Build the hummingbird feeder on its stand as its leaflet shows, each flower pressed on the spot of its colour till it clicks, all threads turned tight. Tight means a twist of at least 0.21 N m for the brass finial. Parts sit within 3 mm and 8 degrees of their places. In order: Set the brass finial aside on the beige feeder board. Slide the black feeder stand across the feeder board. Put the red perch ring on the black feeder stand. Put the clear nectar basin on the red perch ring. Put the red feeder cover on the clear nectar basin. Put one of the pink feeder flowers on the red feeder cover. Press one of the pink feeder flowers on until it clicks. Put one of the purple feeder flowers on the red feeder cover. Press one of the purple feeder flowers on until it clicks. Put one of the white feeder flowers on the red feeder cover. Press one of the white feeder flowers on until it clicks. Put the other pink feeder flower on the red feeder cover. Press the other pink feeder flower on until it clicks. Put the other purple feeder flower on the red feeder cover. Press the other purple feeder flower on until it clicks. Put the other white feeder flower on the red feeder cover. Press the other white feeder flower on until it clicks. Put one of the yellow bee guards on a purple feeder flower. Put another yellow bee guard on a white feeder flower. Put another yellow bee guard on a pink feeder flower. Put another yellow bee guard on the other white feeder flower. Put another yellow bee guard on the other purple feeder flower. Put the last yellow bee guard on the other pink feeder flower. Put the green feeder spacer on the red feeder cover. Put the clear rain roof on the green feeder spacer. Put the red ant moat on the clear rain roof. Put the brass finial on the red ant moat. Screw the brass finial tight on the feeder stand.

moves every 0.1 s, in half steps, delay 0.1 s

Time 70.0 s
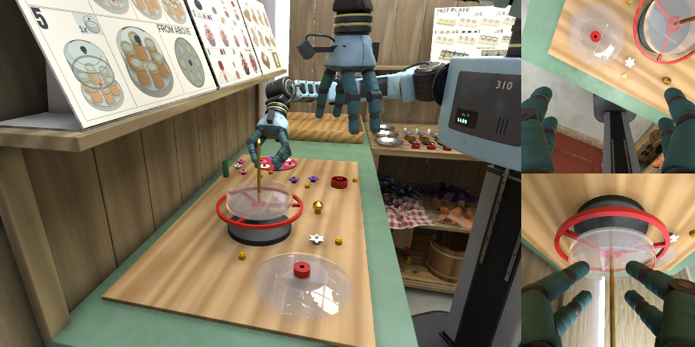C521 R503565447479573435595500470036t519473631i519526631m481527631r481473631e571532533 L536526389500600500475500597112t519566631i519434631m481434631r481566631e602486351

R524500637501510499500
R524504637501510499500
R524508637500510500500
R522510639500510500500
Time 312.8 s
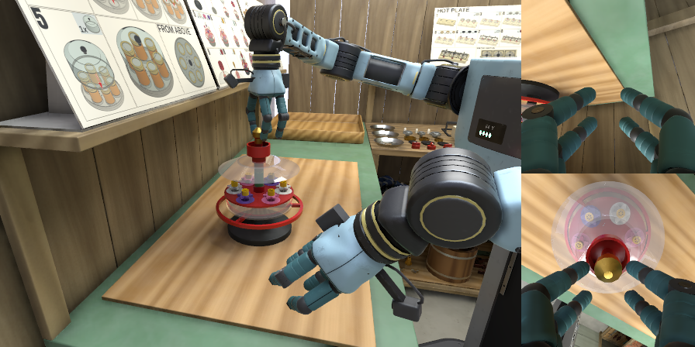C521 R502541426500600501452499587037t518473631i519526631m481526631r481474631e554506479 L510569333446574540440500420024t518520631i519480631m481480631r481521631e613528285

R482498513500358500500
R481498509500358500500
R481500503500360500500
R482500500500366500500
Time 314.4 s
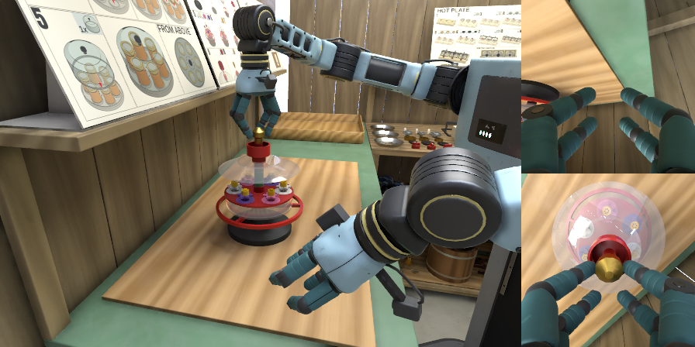C521 R496541428500600500409500458027t518480631i519523631m481517631r481485631e553506475 L510569333446574540440500420024t518520631i519480631m481480631r481521631e613528285

Rm500495500r500505500
Rm500495500r500505500
Rm500495500r500505500
Rm500495500r500505500
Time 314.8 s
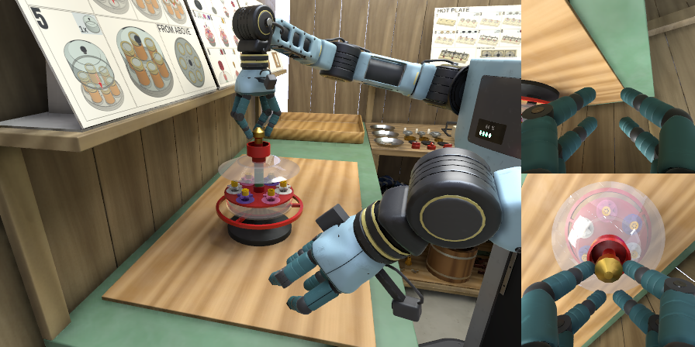C521 R496541428500600500409500459027t518479631i519523631m481512631r481491631e553506475 L510569333446574540440500420024t518520631i519480631m481480631r481521631e613528285

Rm500495500
Rm500495500
Rt500506498i500489497m500491496r500510495
Rt500519493i500470487m500473483r500528482
Rt500529485i500457473m500461467r500540466
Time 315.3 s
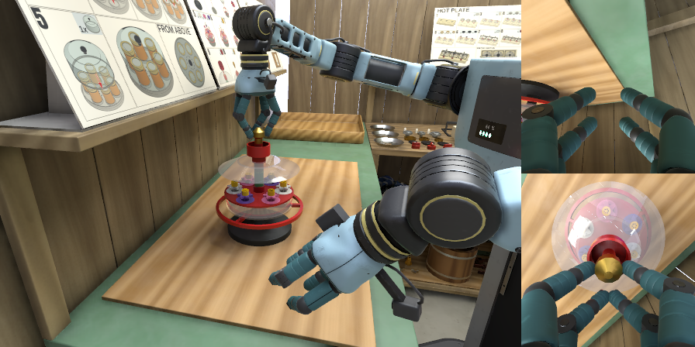C521 R496541428500600500409500459023t518481630i519520631m481507631r481495631e553506475 L510569333446574540440500420024t518520631i519480631m481480631r481521631e613528285

Rt500531482i500455468m500459462r500542461
R507498502500522500500
R511498503500562500500
R517498504500600500500
R521498503500624500500t501530483
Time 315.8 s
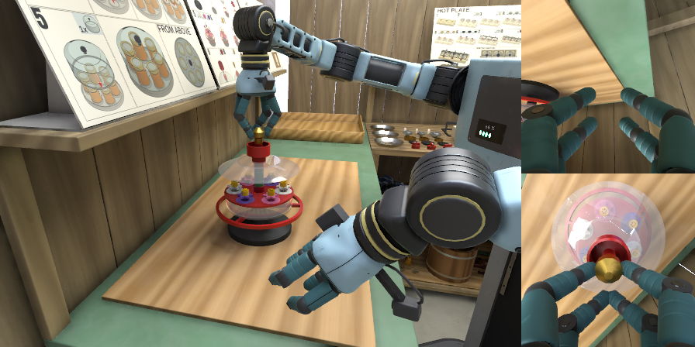C521 R497541428500600500405500469020t518482629i519519631m481505630r481496630e553506476 L510569333446574540440500420024t518520631i519480631m481480631r481521631e613528285

R523498498500634500500
R522498494500640500500
R520498490500640500500
R518498487500642500500
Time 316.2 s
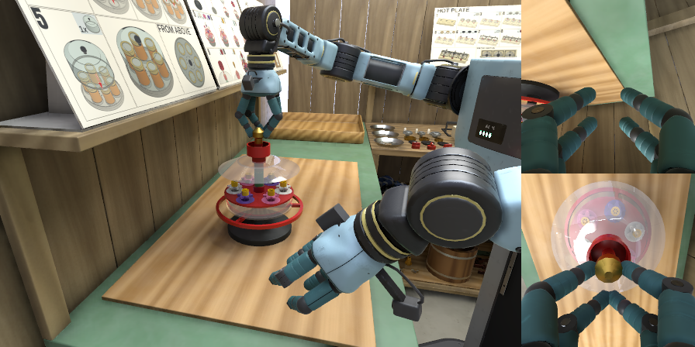C521 R500541428500600501409500541020t519482630i519519631m481505630r481497630e554507478 L510569333446574540440500420024t518520631i519480631m481480631r481521631e613528285

R515498484500642500500e500492494
R511498482499642501500e499488490
R505498482499640501500
R502498482499640501500
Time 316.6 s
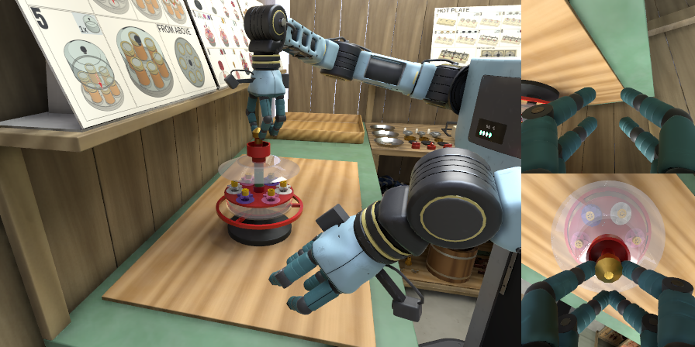C521 R502541425500600501467499594020t519482629i519519631m481505630r481497630e554506478 L510569333446574540441500420024t518520631i519480631m481480631r481521631e613528285

R497498481499640501500
R492498483500642500500
R489498485499642501500
R486498488499642501500
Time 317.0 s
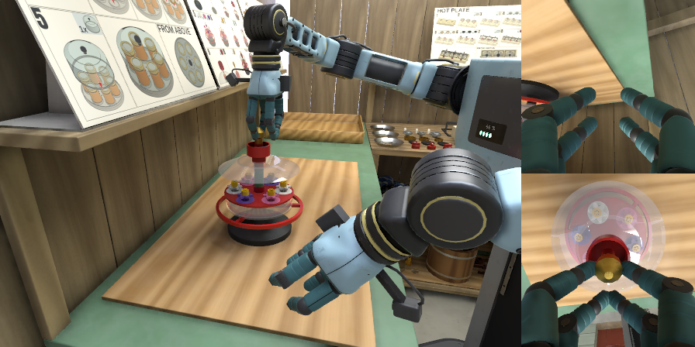C521 R502541422500600500545499589020t519482629i519519631m481505630r481496630e554504475 L510569333446574540441500420024t518520631i519480631m481480631r481521631e613528285

R485498492499640501500
R483498496500640500500
R482498500500640500500
R483498505501642501500
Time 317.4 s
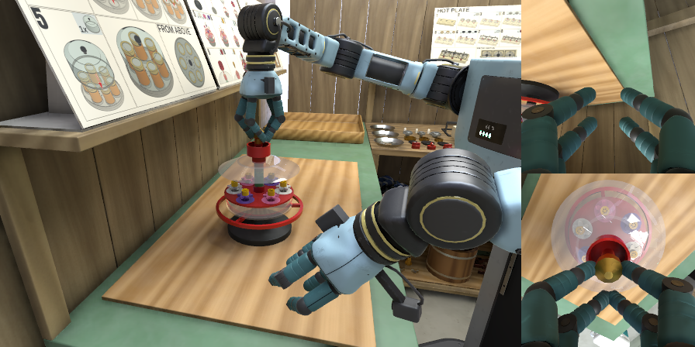C521 R499541419501600500596500529020t519482629i519519631m481505630r481496630e553504472 L510569333446574540441500420024t518520631i519480631m481480631r481521631e613528285

R484498509501638501500
R487498512501632501500
R489498512500614500500
R494498511500590500500e502490490
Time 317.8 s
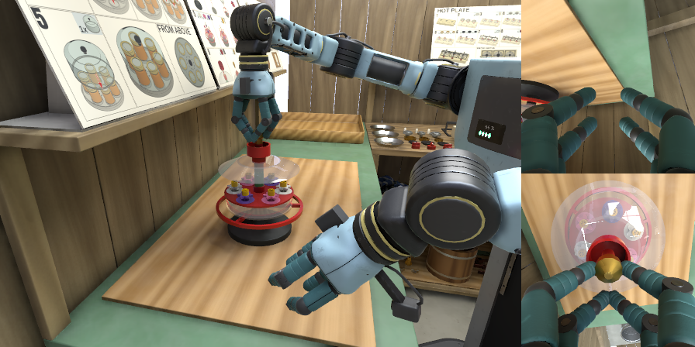C521 R495541420500600500588500452020t519482630i519519631m481505630r481496630e553503469 L510569333446574540441500420024t518520631i519480631m481480631r481521631e613528285

R497498511501570501500e502490493
R498498510501562501500e502494496
R499498511501560501500
R501498510500560500500
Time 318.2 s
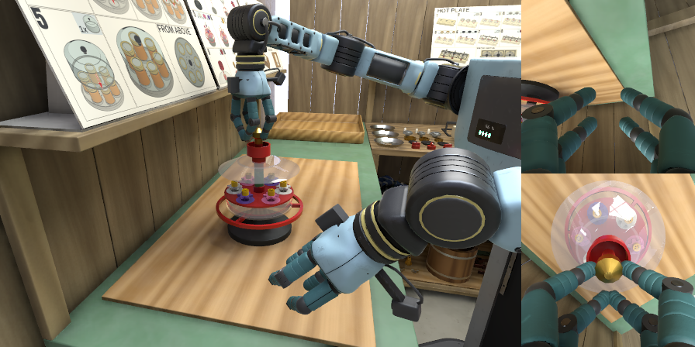C521 R494541421500600500557500418020t518482630i519519631m481505630r481496630e553502469 L510569333446574540440500420024t518520631i519480631m481480631r481521631e613528285

R501498510500558500500
R502498511500558500500
R504498510500556500500
R504498510500554500500
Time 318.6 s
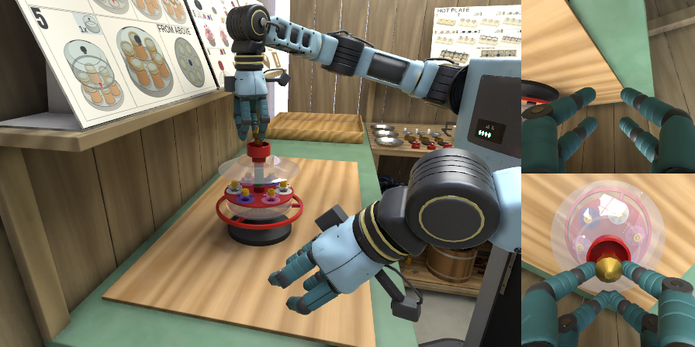C521 R493541423500600500528500404020t518483629i519519631m481505630r481496630e553502469 L510569333446574540440500420024t518520631i519480631m481480631r481521631e613528285

R502498509500544500500t500529484i501455467
hold
hold
hold
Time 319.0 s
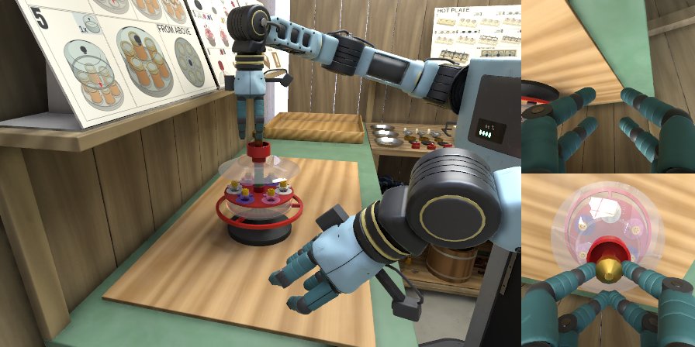C521 R493541424500600500503500400020t517483629i519519631m481505630r481496630e553502470 L510569333446574540440500420024t518520631i519480631m481480631r481521631e613528285

hold
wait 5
R501498504500510500500
R501498504500518500500
R503498506500524500500
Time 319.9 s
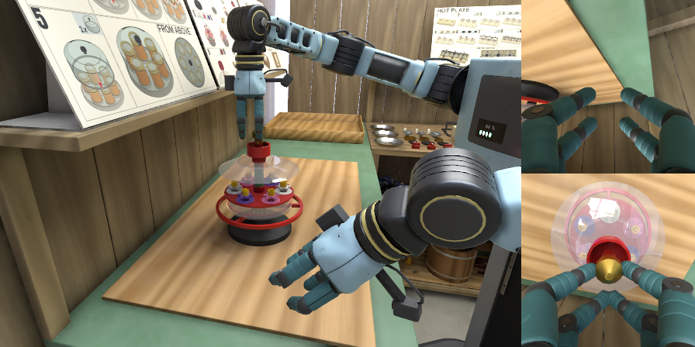C521 R493541424500600500500500400020t517483629i519519631m481505630r481496630e553502470 L510569333446574540440500420024t518520631i519480631m481480631r481521631e613528285

R503498506500526500500
R503498506500526500500
R503498506500522500500
R501498504500516500500
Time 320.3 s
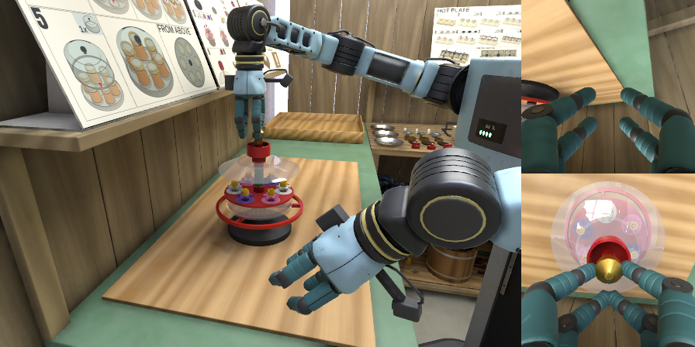C521 R493541425500600500487500401020t517483629i519519631m481505630r481496630e553502471 L510569333446574540440500420024t518520631i519480631m481480631r481521631e613528285

hold
R503498503
hold
hold
hold
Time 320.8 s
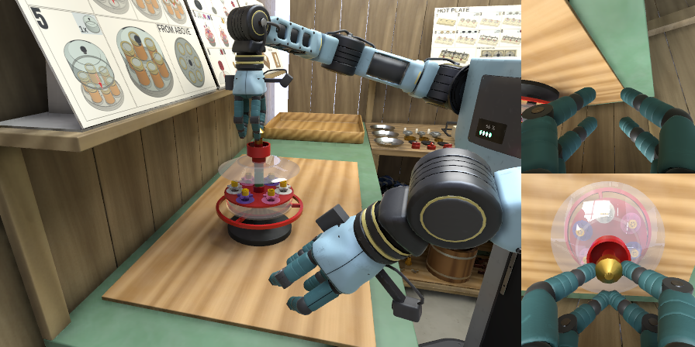C521 R493541425500600500483500402020t517483629i519519631m481505630r481496630e554502471 L510569333446574540440500420024t518520631i519480631m481480631r481521631e613528285

Rt501516494i499473488m500476485r500525484
Rt500499500i500499500m500499500r500499500
Rt500498500i500502500m500502500r500498500
Rt500496500i500504500m500504500r500496500
Rt501489501i500509500m500515500r500485500
Rt501487501i500512500m500519500r500479500
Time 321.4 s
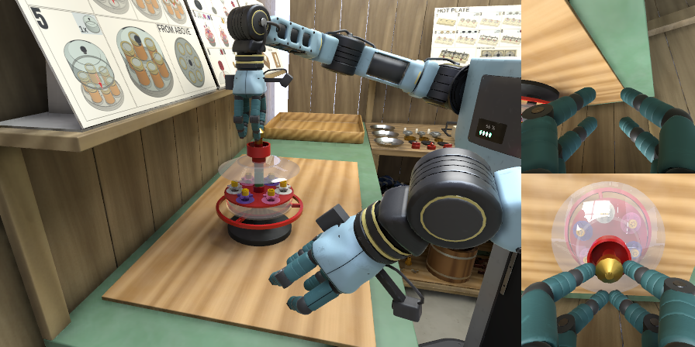C521 R493541425500600500482500402027t517480630i519523631m481508631r481493631e554502471 L510569333446574540440500420024t518520631i519480631m481480631r481521631e613528285

R503498500t501493501i500507500
Rt501501501i500499500
Rt501503500m500504500
Ri500497500m500502500
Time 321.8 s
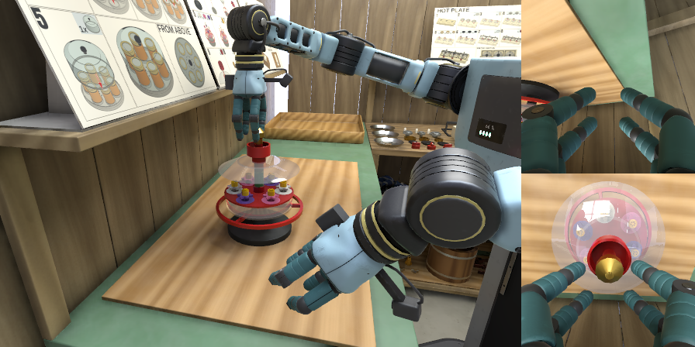C521 R493541425500600500481500402045t518470631i519531631m481526631r481474631e554502471 L510569333446574540440500420024t518520631i519480631m481480631r481521631e613528285

R503488503
R503470503
R506446503t500490500i500510500m500511500r500490500
R510426502
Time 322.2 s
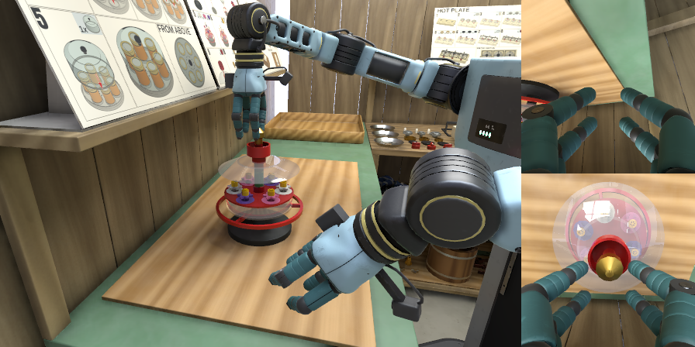C521 R493540425500600500482500402040t519472631i519528631m481528631r481472631e554501470 L510569333446574540440500420024t518520631i519480631m481480631r481521631e613528285

R524422505r500491500
R542434511
R567458521501500501500e523472555
R593484529e536472588
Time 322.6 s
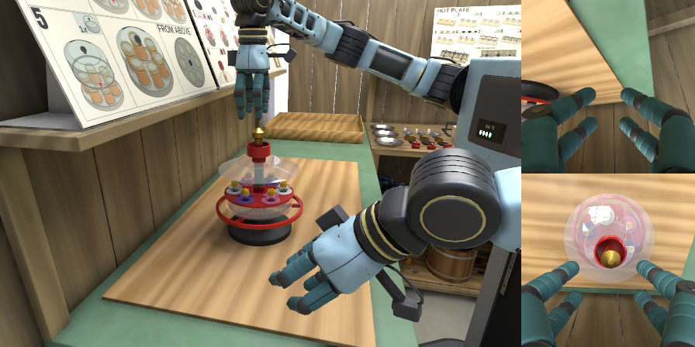C521 R496528426500600500481499402059t519462631i519538631m481538631r481463631e555496470 L510569333446574540440500420024t518520631i519480631m481480631r481521631e613528285

R613508536e547478606
R625526538e548494607
R617530534
R598522528
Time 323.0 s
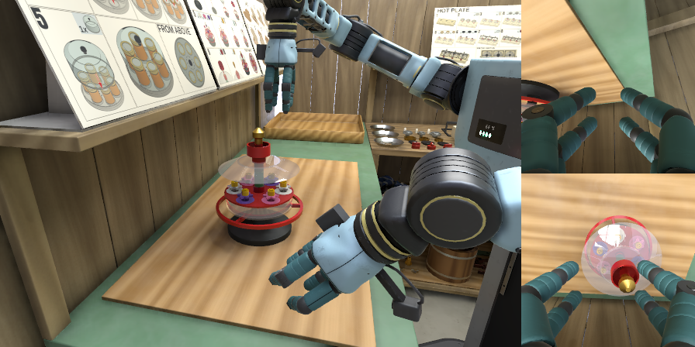C521 R512527431498600500482500402060t519462631i519538631m481538631r481462631e562492486 L510569333446574540440500420024t518520631i519480631m481480631r481521631e613528285

R568510519
R539504511
hold
hold
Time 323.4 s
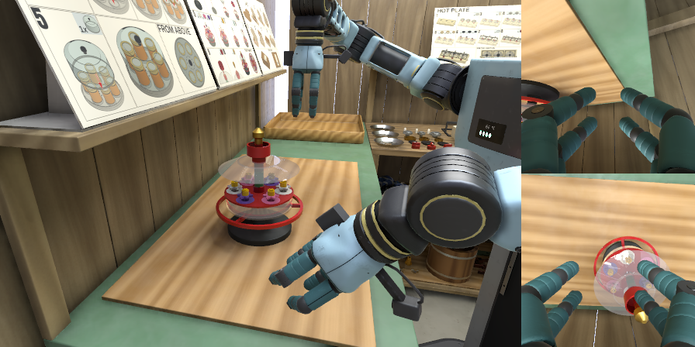C521 R525530434498600500482500402060t519462631i519538631m481538631r481462631e567494496 L510569333446574540440500420024t518520631i519480631m481480631r481521631e613528285

R504500502
hold
hold
hold
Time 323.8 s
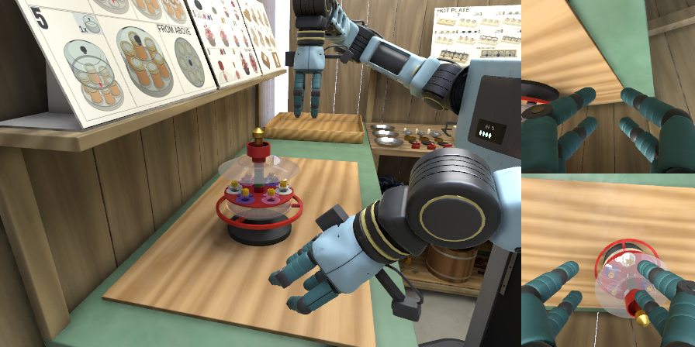C521 R526530434499600500482500402060t519462631i519538631m481538631r481462631e567494496 L510569333446574540440500420024t518520631i519480631m481480631r481521631e613528285

hold
hold
hold
hold
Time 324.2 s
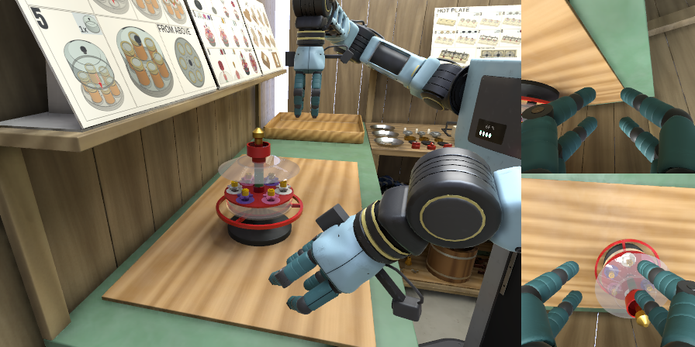C521 R526530434499600500482500402060t519462631i519538631m481538631r481462631e567494496 L510569333446574540440500420024t518520631i519480631m481480631r481521631e613528285

hold
hold
hold
hold
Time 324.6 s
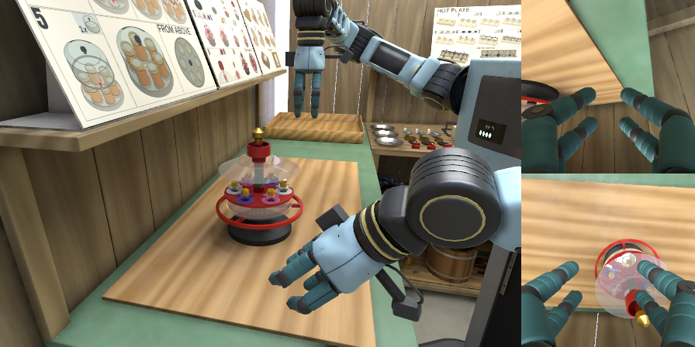C521 R526530434499600500482500402060t519462631i519538631m481538631r481462631e567494496 L510569333446574540440500420024t518520631i519480631m481480631r481521631e613528285

done
